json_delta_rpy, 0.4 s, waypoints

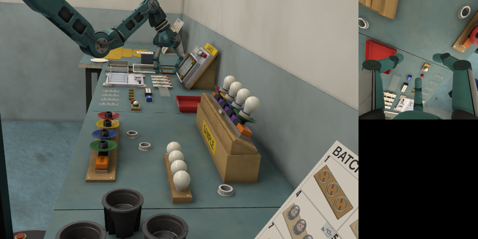R 493 349 1010, -1 -1 -100, -100 -7 1, 73, tips 0 -45 152, 38 22 153, -39 22 152. Base. Camera 598 -1069 1318, -2 94 -34, 100 5 7

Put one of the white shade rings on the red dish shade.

{"arm": {"position": {"x": 54.8, "y": 57.7, "z": 30.1}, "rotation": {"roll": 0.6, "pitch": -0.3, "yaw": 5.6}, "thumb": {"thumb_x": 0.0, "thumb_y": -0.3, "thumb_z": 0.0}, "index": {"index_x": 0.4, "index_y": -0.2, "index_z": 0.1}, "middle": {"middle_x": -0.2, "middle_y": 0.2, "middle_z": 0.1}}, "base": {"forward": 0.4, "left": 0.0, "turn_left": 0.0}}
